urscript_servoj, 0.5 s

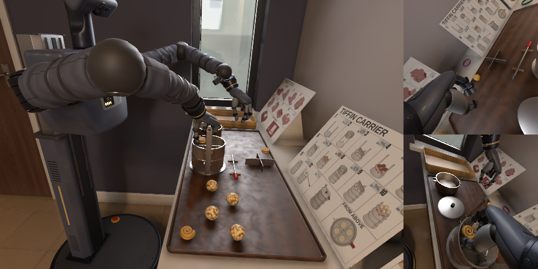R joints 106 26 -113 113 77 -34 47, 451 49 114, -11 11 -99, 60 80 2, 20, tips 15 23 125, 15 72 125, 6 44 67, -10 41 59, -21 41 54. L joints 115 56 -124 102 85 -41 27, 589 256 137, 0 0 -100, -93 38 0, 15, tips 15 -32 125, 24 -62 126, 6 -62 125, -10 -40 66, -21 -39 60. Torso joints 629. Base. Camera 574 -708 454, -15 91 -39, 98 18 3
servoj([1.8562, 0.4465, -1.9800, 1.9698, 1.3406, -0.5937, 0.8158]) # right
rq_move(201) # right
set_thumb([0.015, 0.023, 0.125]) # right
set_index([0.015, 0.072, 0.125]) # right
set_middle([0.006, 0.044, 0.067]) # right
set_ring([-0.010, 0.041, 0.059]) # right
set_little([-0.021, 0.041, 0.054]) # right
servoj([2.0151, 0.9776, -2.1557, 1.7751, 1.4845, -0.7172, 0.4749]) # left
rq_move(216) # left
set_thumb([0.015, -0.032, 0.125]) # left
set_index([0.024, -0.062, 0.126]) # left
set_middle([0.006, -0.062, 0.125]) # left
set_ring([-0.010, -0.040, 0.066]) # left
set_little([-0.021, -0.039, 0.060]) # left
set_torso([0.629])
set_base([0.000, 0.000, 0.0000])

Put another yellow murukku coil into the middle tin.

servoj([1.8522, 0.4489, -1.9811, 1.9674, 1.3394, -0.5928, 0.8112]) # right
rq_move(241) # right
set_thumb([0.015, 0.029, 0.123]) # right
set_index([0.015, 0.065, 0.124]) # right
set_little([-0.021, 0.041, 0.053]) # right
rq_move(214) # left
set_thumb([0.016, -0.032, 0.125]) # left
set_little([-0.021, -0.039, 0.059]) # left
set_base([0.000, 0.000, -0.0005])
